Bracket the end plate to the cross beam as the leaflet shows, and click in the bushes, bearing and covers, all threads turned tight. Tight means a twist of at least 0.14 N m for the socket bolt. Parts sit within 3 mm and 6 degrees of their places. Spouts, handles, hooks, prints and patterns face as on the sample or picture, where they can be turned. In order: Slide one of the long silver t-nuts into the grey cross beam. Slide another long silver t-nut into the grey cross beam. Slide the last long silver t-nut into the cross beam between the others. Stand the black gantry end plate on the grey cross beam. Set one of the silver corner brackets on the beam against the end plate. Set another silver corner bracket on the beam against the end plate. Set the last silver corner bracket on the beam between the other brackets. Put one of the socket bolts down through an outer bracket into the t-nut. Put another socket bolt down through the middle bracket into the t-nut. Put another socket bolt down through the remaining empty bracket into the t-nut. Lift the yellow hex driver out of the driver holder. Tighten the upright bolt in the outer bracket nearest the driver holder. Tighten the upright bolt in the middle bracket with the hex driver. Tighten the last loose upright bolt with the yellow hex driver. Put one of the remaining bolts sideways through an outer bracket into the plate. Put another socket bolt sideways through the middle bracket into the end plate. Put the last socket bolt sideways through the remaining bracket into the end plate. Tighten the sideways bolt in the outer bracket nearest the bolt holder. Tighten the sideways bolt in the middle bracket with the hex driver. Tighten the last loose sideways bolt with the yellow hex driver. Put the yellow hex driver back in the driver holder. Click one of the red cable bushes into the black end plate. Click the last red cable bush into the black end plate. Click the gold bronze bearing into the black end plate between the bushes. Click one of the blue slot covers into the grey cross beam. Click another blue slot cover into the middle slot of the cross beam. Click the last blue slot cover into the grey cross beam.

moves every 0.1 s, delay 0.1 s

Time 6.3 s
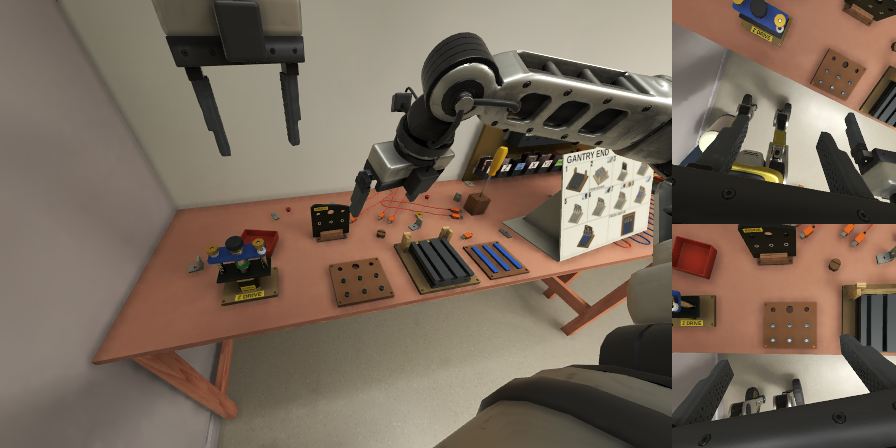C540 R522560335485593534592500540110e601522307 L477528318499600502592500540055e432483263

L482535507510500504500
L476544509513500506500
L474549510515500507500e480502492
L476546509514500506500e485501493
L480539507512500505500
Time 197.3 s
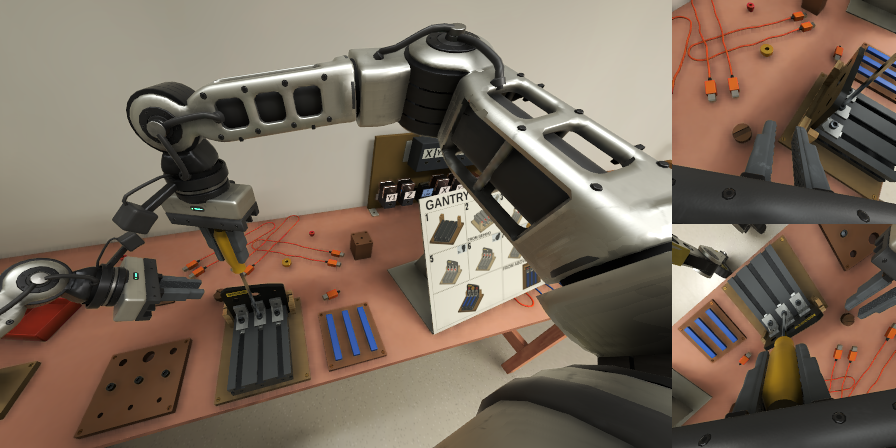C540 R457572314501600498404501528025e528511322 L428605321559570541557501418018e383566227

R499499502502535501500
R499497502503513501500
R499495502
R499493502502496501500
R499495502502475501500
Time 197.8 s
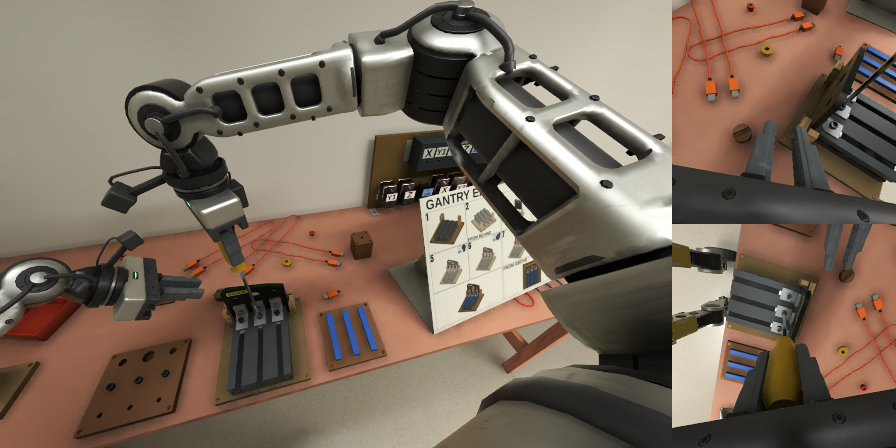C540 R457571314500600498432501573025e528507321 L428605321559570541557501418018e383566227

R500498500502453501500
R501500498501442500500
R501500499500441500500
R501500499500441500500
R501500500500440500500
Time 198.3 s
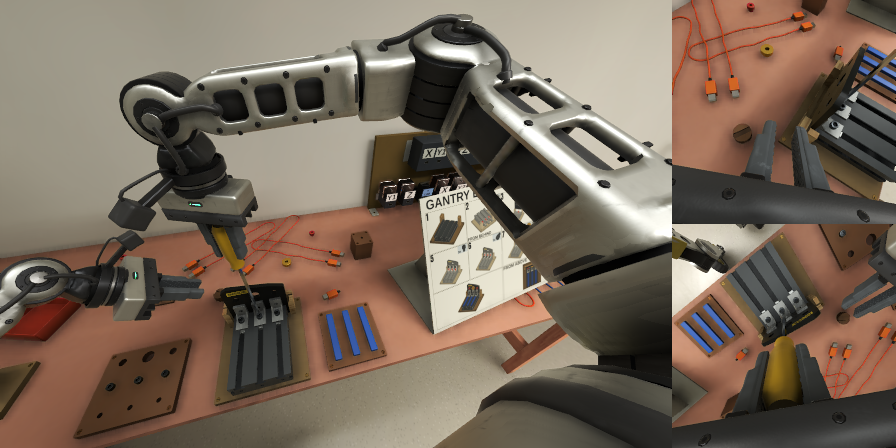C540 R457570315499600501400499503025e529510322 L428605321559570541557501418018e383566227

R500500500500440500500
R500500500500441500500
R500500500500441500500e499504501
R501500499500440500500
R500500499500440500500
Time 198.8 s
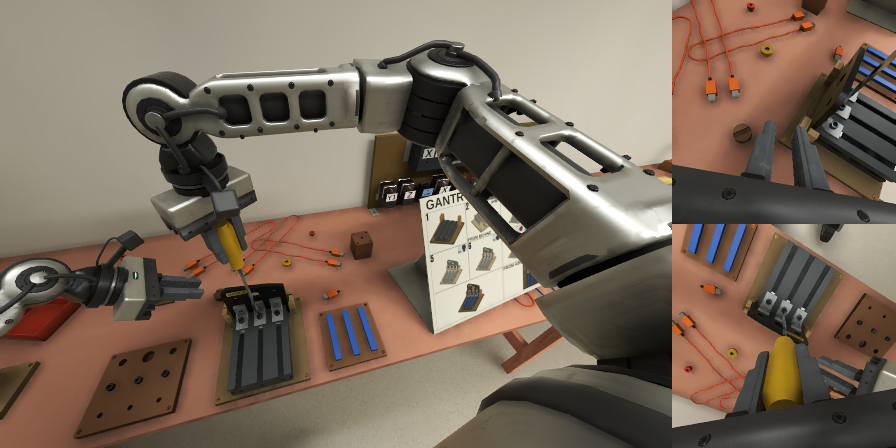C540 R457570315499600500451500413025e529515323 L428605321559570541557501418018e383566227

R500500500500440500500
R500500500500440500500
R500500500500440501500
R500500500500440501500
R500500500500441500500
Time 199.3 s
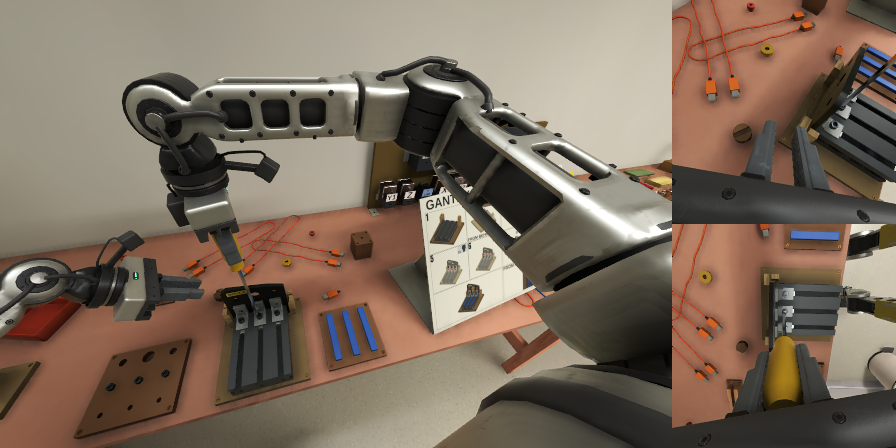C540 R457570314499600500556500417025e529519324 L428605321559570541557501418018e383566227

R500500499500441500500
R499500499500440500500
R500500499500440500500
R500500500500440500500
R500500500501440500500e500501500
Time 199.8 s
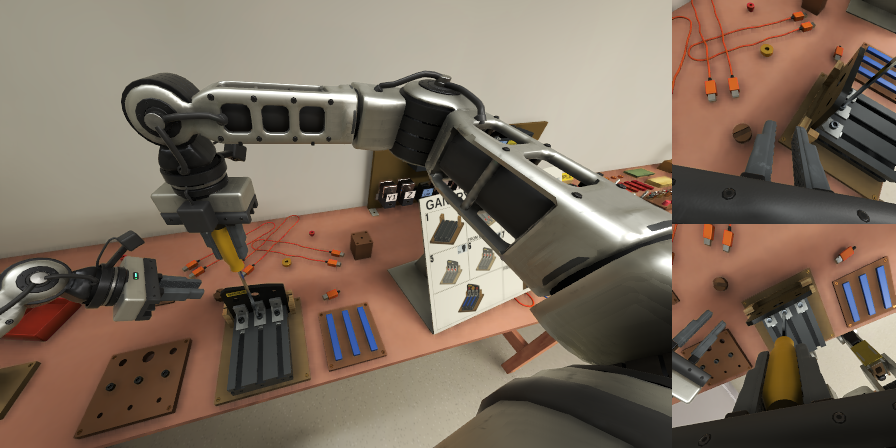C540 R457570314500600499599500512025e528522325 L428605321559570541557501418018e383566227

R500500499501440500500
R499500499500440500500
R500500499500444500500
R500502499500465500500
R500503500500487500500
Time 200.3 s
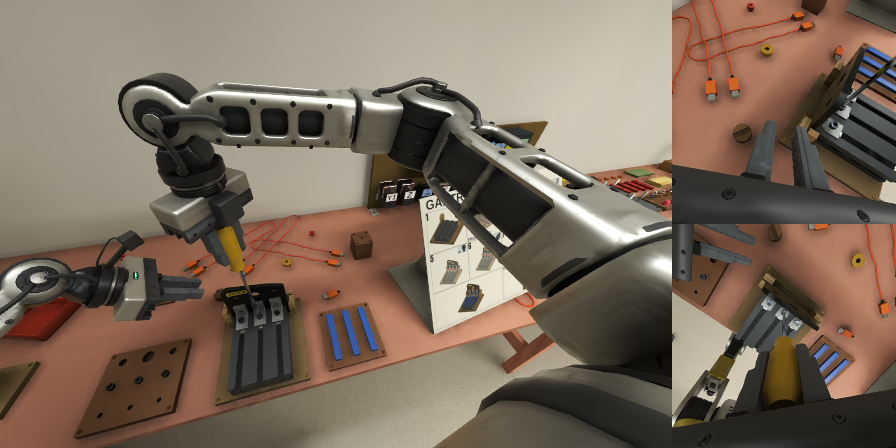C540 R457570314500600500535500594025e528524325 L428605321559570541557501418018e383566227

R500505500
R500506500
R500504500
hold
hold
R500502502500524500500
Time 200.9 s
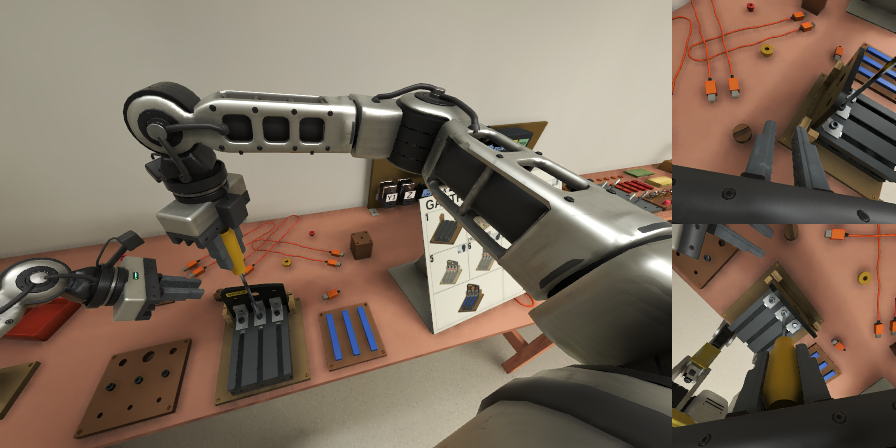C540 R457572314500600500524500597025e528525325 L428605321559570541557501418018e383566227

R499502503500549500500
R499502504500560500500
R499502504501560500500
R500502503501560500500e502495500
R500502503501561500500
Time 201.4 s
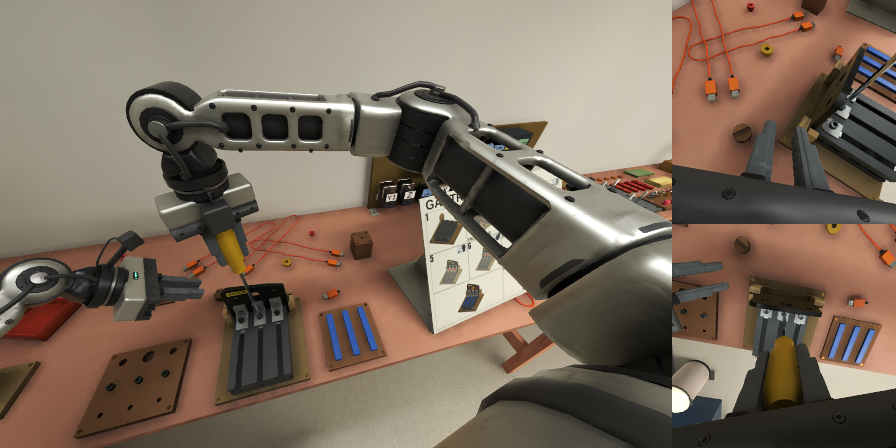C540 R457572315501600499585500552025e528524325 L428605321559570541557501418018e383566227

R500502502502561500500
R500502502502561500500
R500502501502561500500
R500502502502561501500
R500502501502560501500e504493500
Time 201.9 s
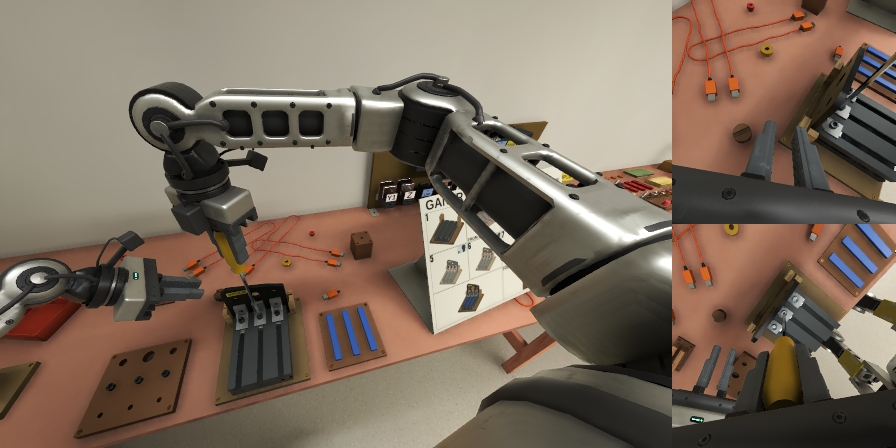C540 R457572315501600498585498447025e528522325 L428605321559570541557501418018e383566227

R499502502502560501500
R499502501502561500500
R499502501502561500500
R499502501502561501500
R499502502502561501500
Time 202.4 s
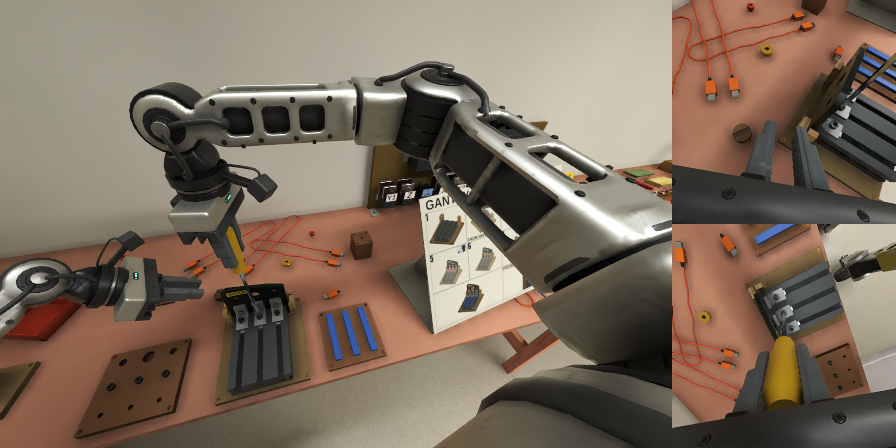C540 R457572315501600498491498400025e529519325 L428605321559570541557501418018e383566227

R498502502502560501500e501490498
R498502502502560500500
R498502502502561500500
R499502502502561501500
R499502502503561501500
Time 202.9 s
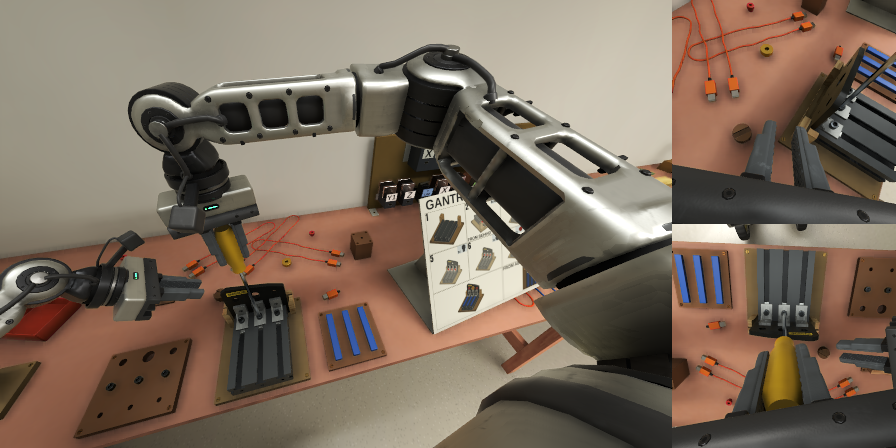C540 R457572314501600498407500463025e529515324 L428605321559570541557501418018e383566227

R498502502503561500500
R498502503502560500500
R499501503502556500500
R499499503502536501500
R499497502502514501500
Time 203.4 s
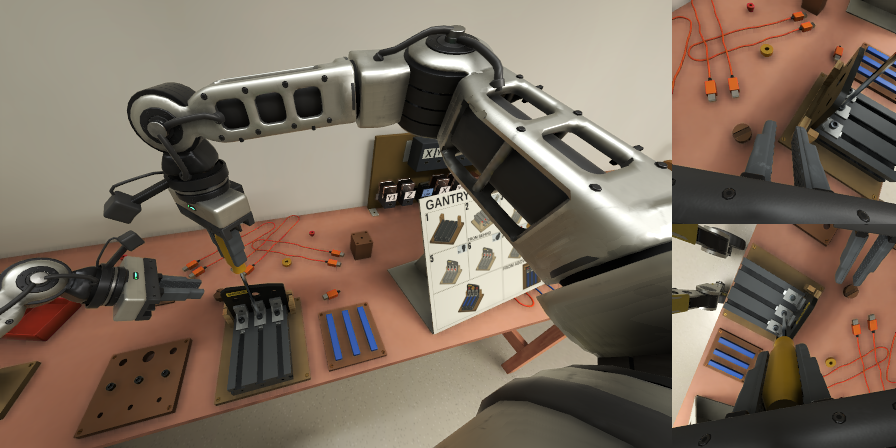C540 R457572314500600498423501564025e528511322 L428605321559570541557501418018e383566227

R499495502
R499494502502497501500
R499496502502476501500
R500498500502454500500
R501500499501443500500
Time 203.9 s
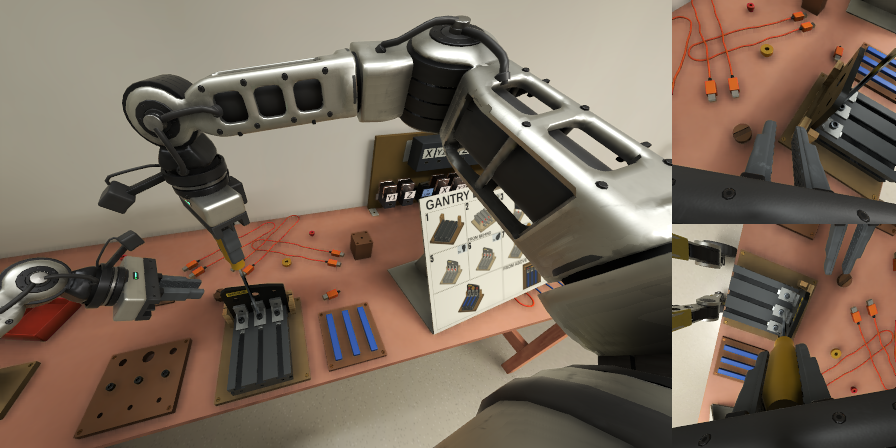C540 R457571315500600500422500562025e529510322 L428605321559570541557501418018e383566227

R501500499500441500500
R501500499500440500500
R501500499500440500500
R501500499500441500500
R500500500500441500500e500504501
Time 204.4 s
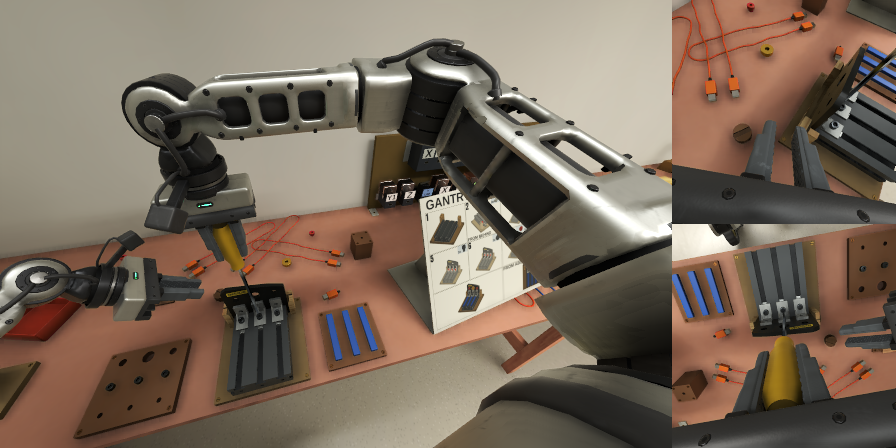C540 R457570315499600501408500460025e529515323 L428605321559570541557501418018e383566227

R500500500500440500500
R500500500500440500500
R500500500500440500500
R500500500500440500500
R500500500500440500500
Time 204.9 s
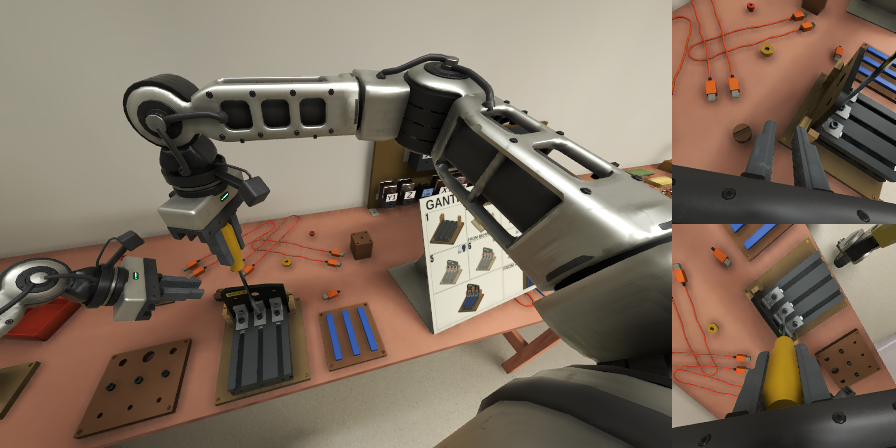C540 R457571314500600500494500400025e529518324 L428605321559570541557501418018e383566227

R500500500500441500500
R500500500500441500500
R500500500500440500500
R500500499500440500500
R500500499500440500500
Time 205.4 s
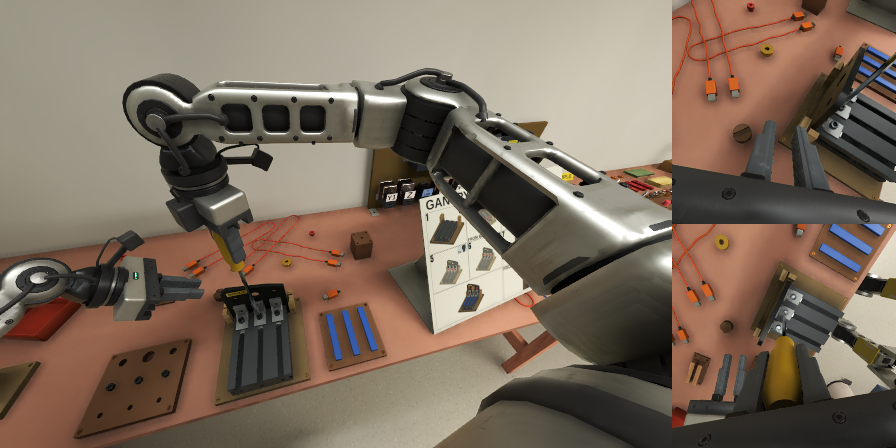C540 R457571315500600500586500449025e529522325 L428605321559570541557501418018e383566227

R500500499500440500500
R500500499500440500500
R499500499500440500500
R499500499500440500500
R500500500500441500500e500500500
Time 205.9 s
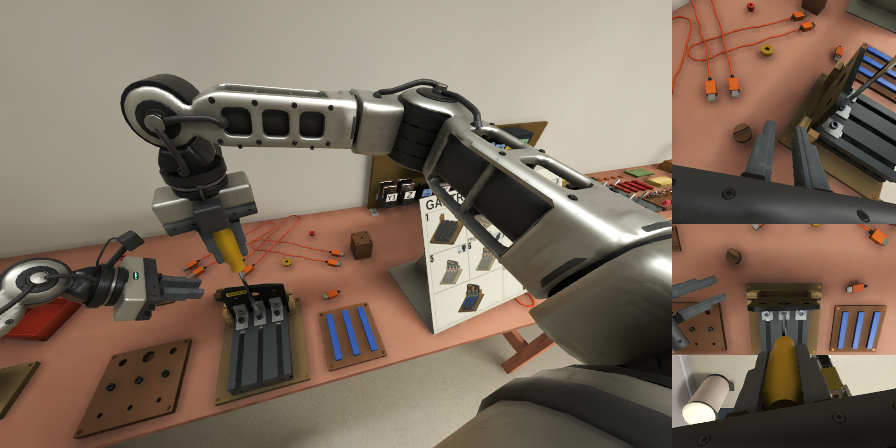C540 R457570314500600500584500554025e528524325 L428605321559570541557501418018e383566227

R500500500500445500500
R500501500500465500500
R500504500500486500500
R500505500
R500506500
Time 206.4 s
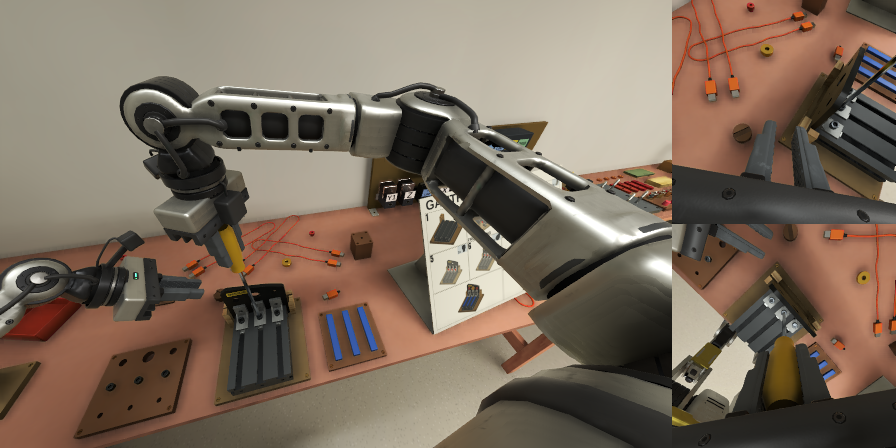C540 R457571314500600500524500597025e528525325 L428605321559570541557501418018e383566227

R500504500
hold
hold
hold
R500502502500525500500
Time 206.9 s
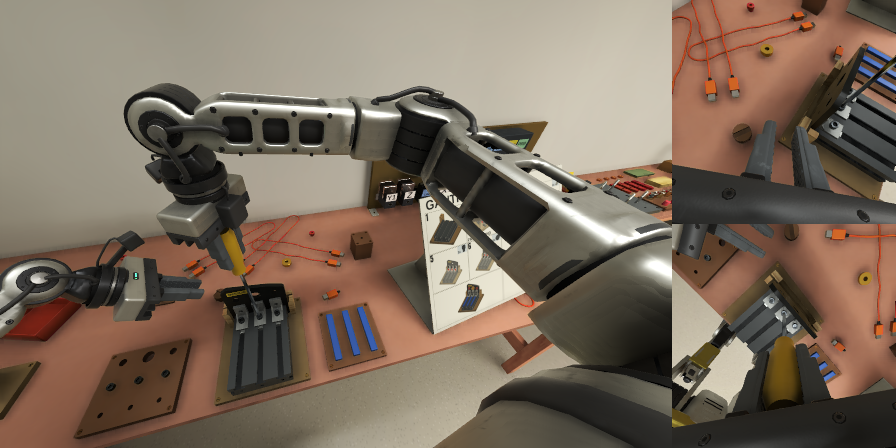C540 R457572314500600500524500597025e528526325 L428605321559570541557501418018e383566227

R500502503500549500500
R499502504500560500500
R499502504501561500500
R499502503501561500500
R500502503501560500500
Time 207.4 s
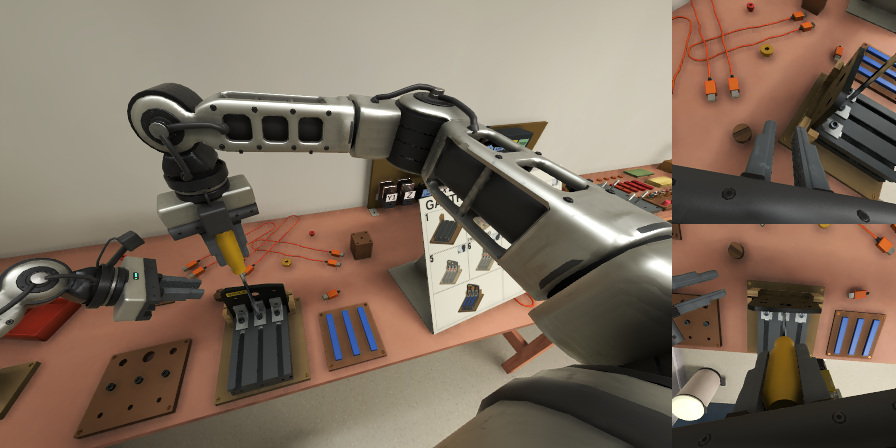C540 R457573315501600499591500542025e528525325 L428605321559570541557501418018e383566227

R500502502502561500500
R500502502502561500500
R500502501502561500500e504493500
R500502502502561501500
R499502501502561500500
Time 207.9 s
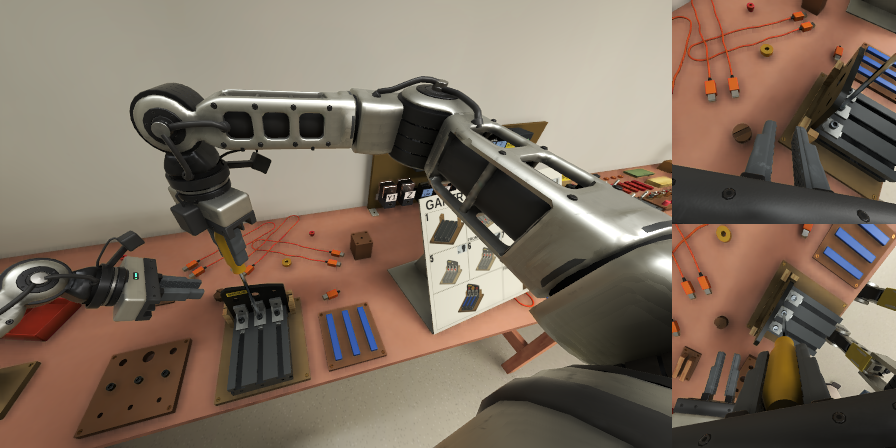C540 R457573315501600498579499438025e528523325 L428605321559570541557501418018e383566227

R499502501502561500500
R499502501502561501500
R499502502502561501500
R499502502502561501500
R498502502502561501500
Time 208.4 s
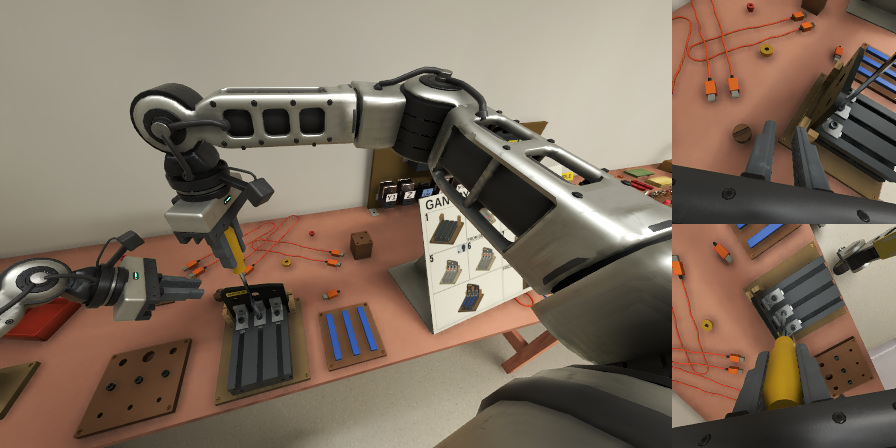C540 R457573315500600498480498402025e529521325 L428605321559570541557501418018e383566227

R498502502502561501500
R498502502502561500500e501490498
R498502502502560500500
R498502502503560500500
R499502502503561501500
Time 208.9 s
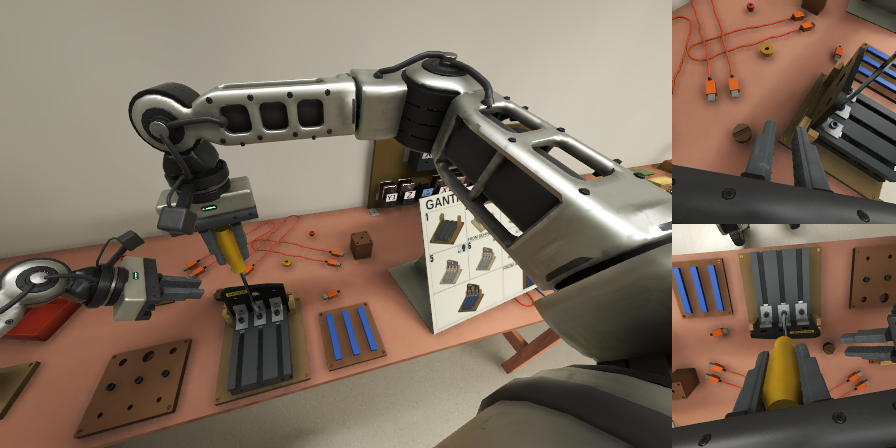C540 R457572315501600498404500473025e529517324 L428605321559570541557501418018e383566227

R499502502503561501500
R499502503502561500500
R498502503502557500500
R499500503502537500500
R499498502
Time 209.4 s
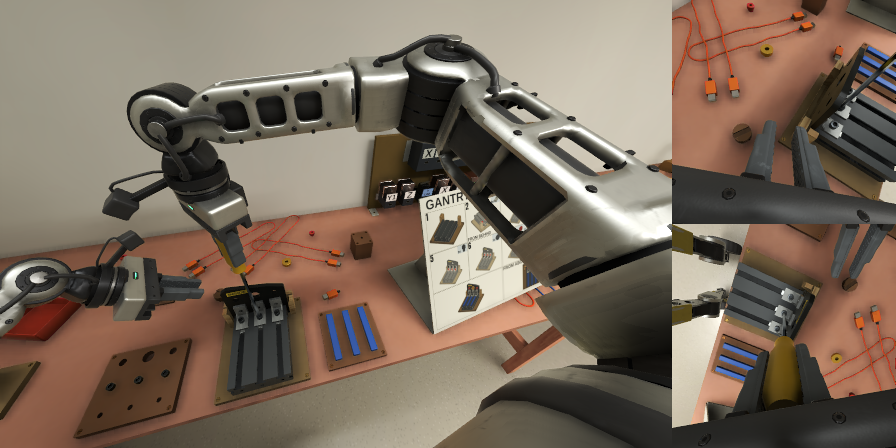C540 R457572314501600498428502569025e528513323 L428605321559570541557501418018e383566227

R499495502502503501500
R499494502503497501500
R500495502503476501500
R500498501502454501500
R501500499500443500500
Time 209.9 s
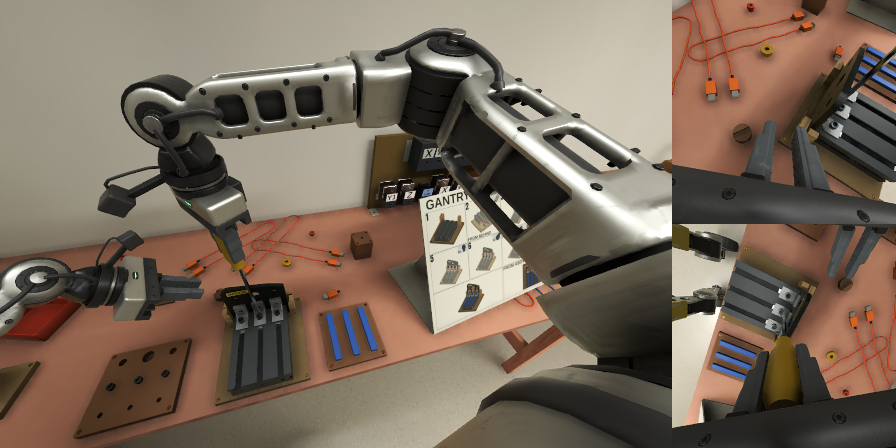C540 R457571315500600501416499555025e529512323 L428605321559570541557501418018e383566227

R501500499500441500500
R500500499500440500500
R500500499500440500500
R500500500500440500500
R501500500500441500500
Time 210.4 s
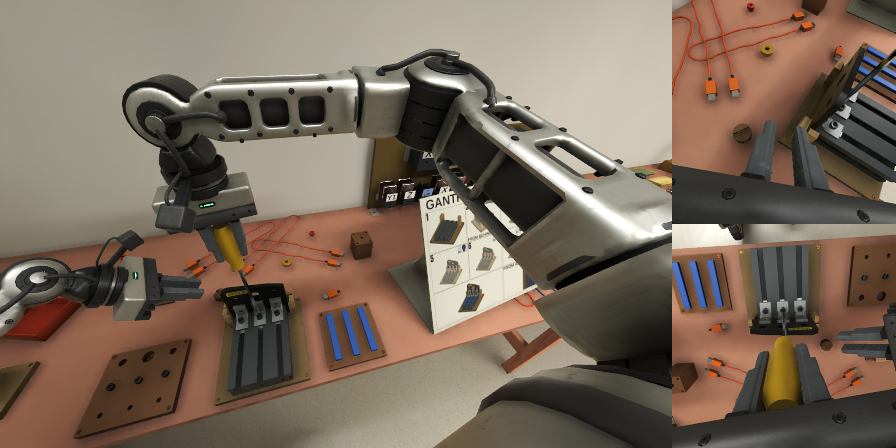C540 R457571315499600500413500451025e529517324 L428605321559570541557501418018e383566227

R501500500500441500500
R500500500500440500500
R500500500500440500500
R500500500500440500500
R500500500500440501500
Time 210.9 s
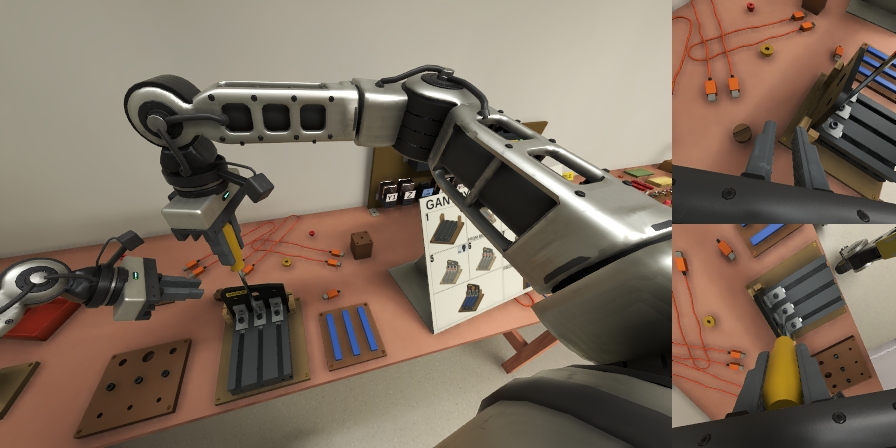C540 R457571315500600500504500400025e529520325 L428605321559570541557501418018e383566227

R500500499500440500500e499501500
R500500499500441500500
R500500500500441500500
R500500500500440500500
R500500500500440500500
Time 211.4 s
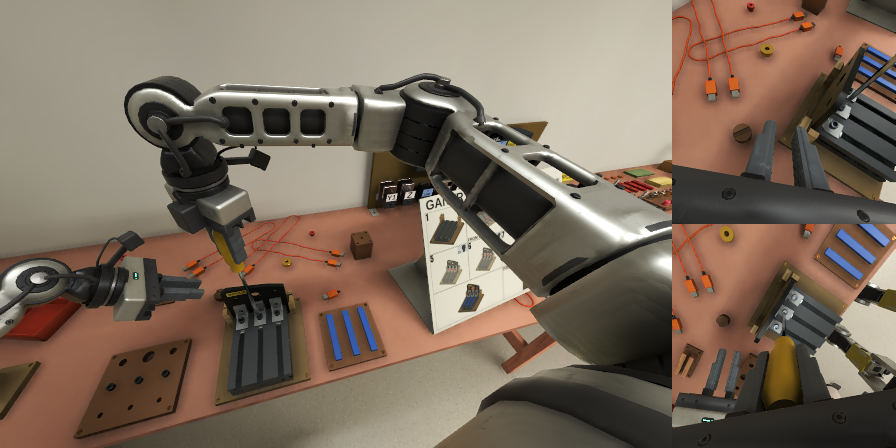C540 R457571314500600500591500458025e529522325 L428605321559570541557501418018e383566227

R500500499500440500500
R499500499500440500500
R499500499500440500500
R500500499500440500500
R500500499500440500500
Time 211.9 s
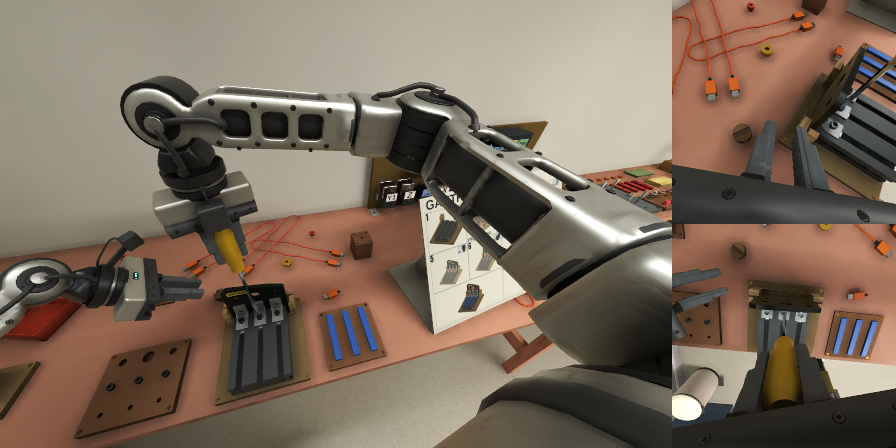C540 R457571314500600500578500562025e528525325 L428605321559570541557501418018e383566227

R500500499500445500500
R500502500500465500500
R500503500
R500505500500498500500
R500506500
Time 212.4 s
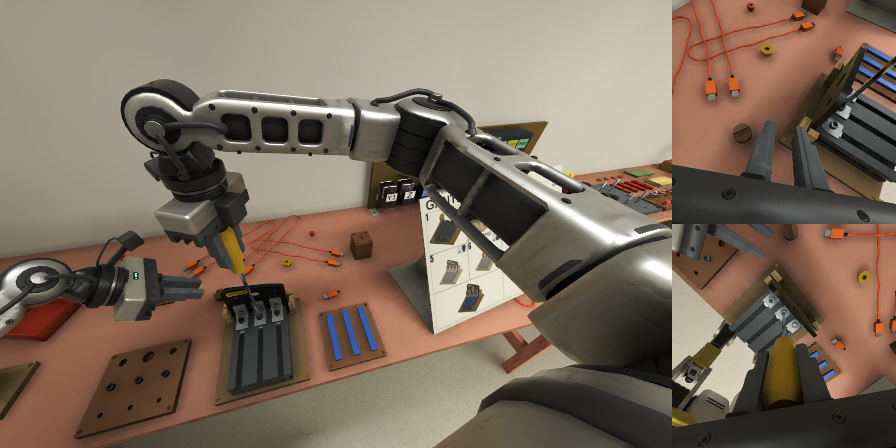C540 R457572314500600500525500597025e528526325 L428605321559570541557501418018e383566227

hold
hold
R500502502500520500500
R500502503500538500500
R499502504500538500500
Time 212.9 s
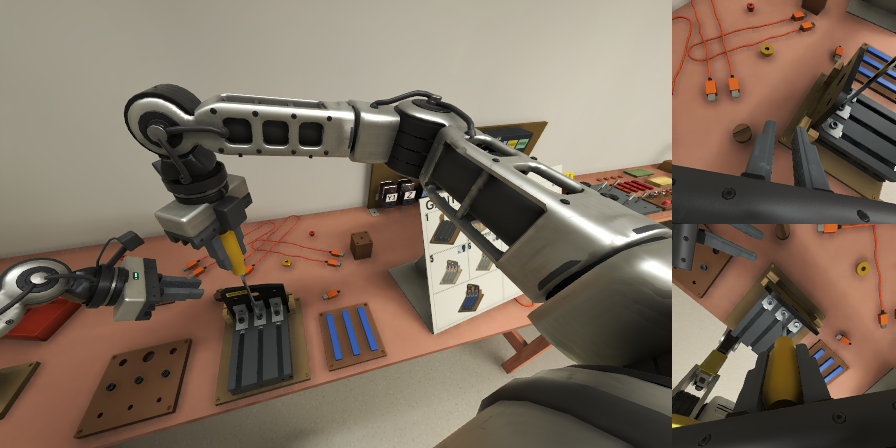C540 R457573314500600500542500591025e528527325 L428605321559570541557501418018e383566227

R499502504501529500500
R499502503501525500500
R500502503501525500500
R500502502502525501500
R500502502502524501500
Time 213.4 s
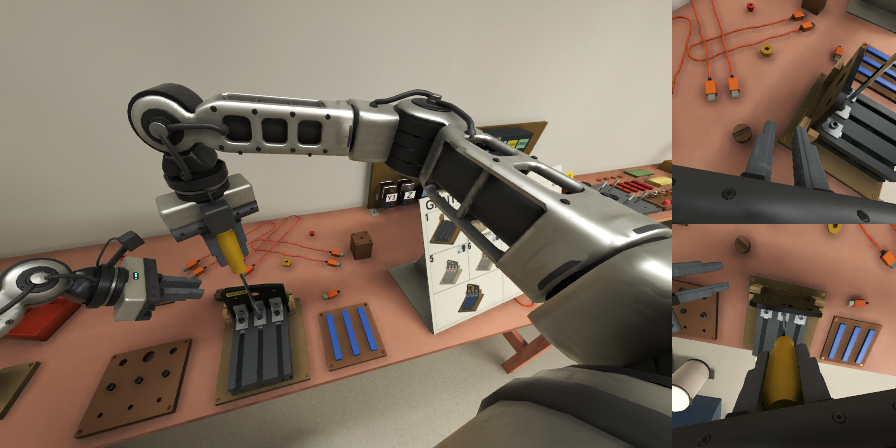C540 R457573315501600498582500558025e527527325 L428605321559570541557501418018e383566227

R500502502502524500500
R499502502501524500500
R500502502502524500500
R500502502502525501500e501495500
R500502502502525501500
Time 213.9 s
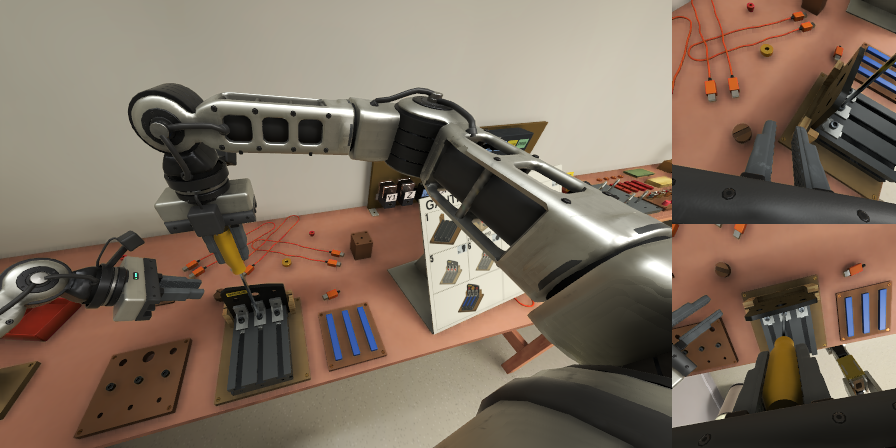C540 R457573315501600499598500519025e528526325 L428605321559570541557501418018e383566227

R499502502502524500500
R499502502502524500500
R500502502501525501500
R500502502501525501500
R499502502501525501500
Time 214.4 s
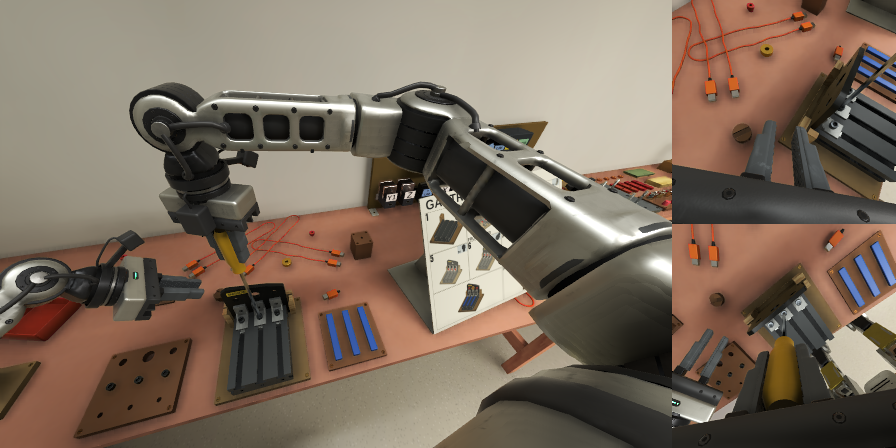C540 R457572315500600498597499476025e528525325 L428605321559570541557501418018e383566227

R499502502502525500500
R499502502502526500500
R499502502501526501500
R500502502501525501500
R499502502501520501500
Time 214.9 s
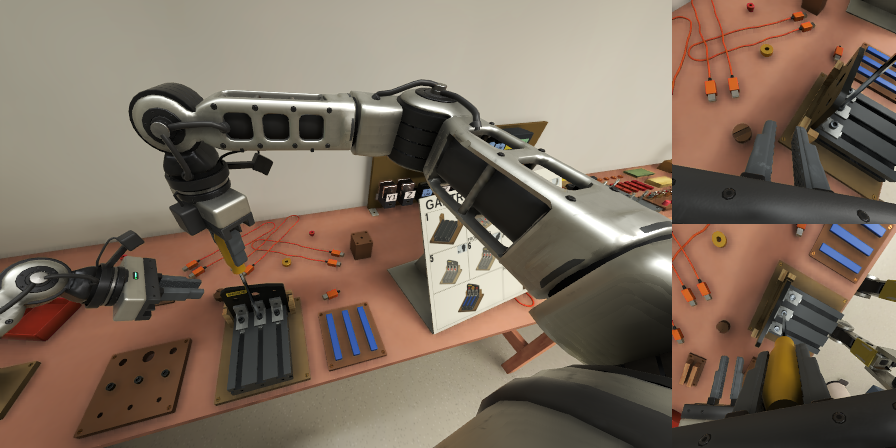C540 R457572315501600499578499438025e528524325 L428605321559570541557501418018e383566227

R499502502501514501500
R499502502501511501500
R499502503501511501500
R499502503501511501500
R500500500500498500500
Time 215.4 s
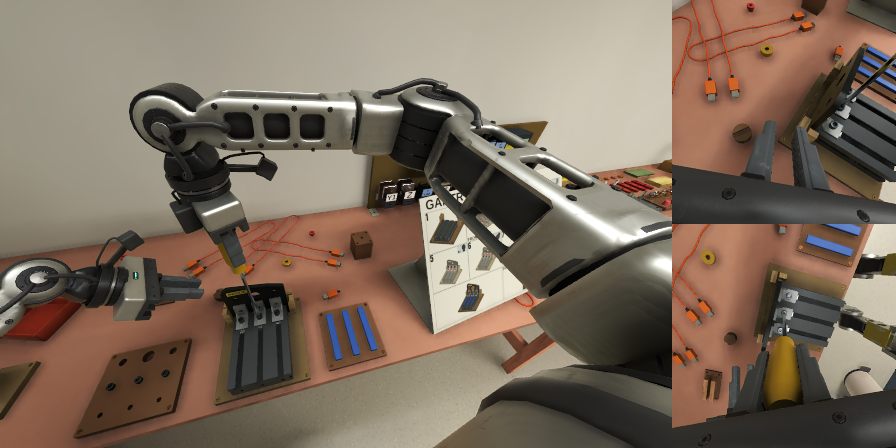C540 R457572315500600499565499424025e528524325 L428605321559570541557501418018e383566227

hold
hold
hold
hold
R500500500500508500500
R500500500500515500500
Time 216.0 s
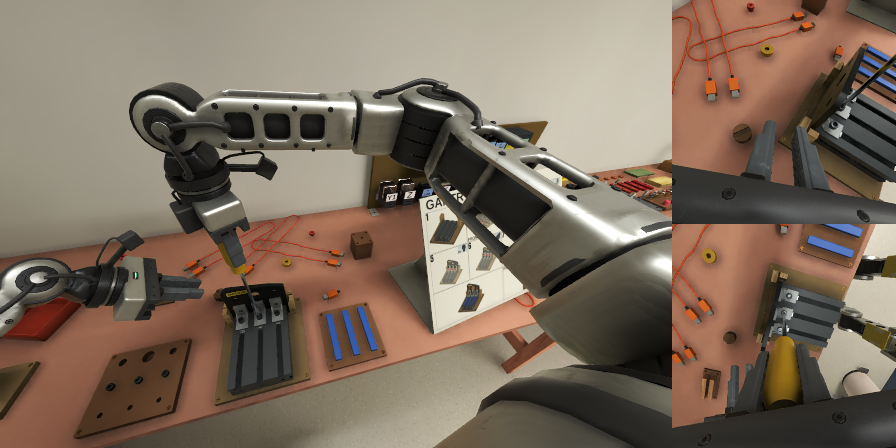C540 R457572315500600499567499426025e529524325 L428605321559570541557501418018e383566227

R500500500500512500500
hold
hold
R499500501500511500500
R500500501500517500500
